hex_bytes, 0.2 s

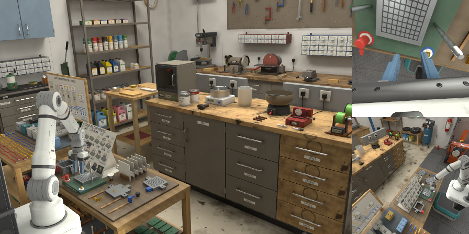R -613 829 1718, -7 99 -9, 91 3 -41, 38. Base. Camera 954, -1 29 96, 100 5 0

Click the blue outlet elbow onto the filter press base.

7BEA647E880D83B82DA79800800800
